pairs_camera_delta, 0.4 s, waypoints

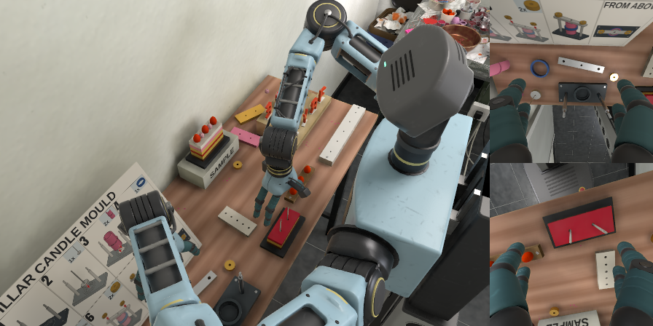R 90 102 1043, 6 66 75, -72 55 -42, 112, tips 19 -67 131, 19 66 131, -19 67 131, -19 -67 131. L -154 223 817, 3 63 78, 52 -68 52, 112, tips 19 66 131, 19 -66 131, -19 -66 131, -19 66 131. Base. Camera 974, -3 -63 -78

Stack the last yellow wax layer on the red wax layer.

R: position x=-23 y=-52 z=+44 rotation rx=-1.4 ry=+19.8 rz=+21.9 thumb thumb_x=+0 thumb_y=+0 thumb_z=+0 index index_x=+0 index_y=+0 index_z=+0 middle middle_x=+0 middle_y=+0 middle_z=+0 ring ring_x=+0 ring_y=+0 ring_z=+0 | L: position x=+0 y=+0 z=+0 index index_x=+0 index_y=-1 index_z=+0 middle middle_x=+0 middle_y=-1 middle_z=+0 ring ring_x=+0 ring_y=+0 ring_z=+0 | base forward=+0 left=+0 turn_left=+0.0
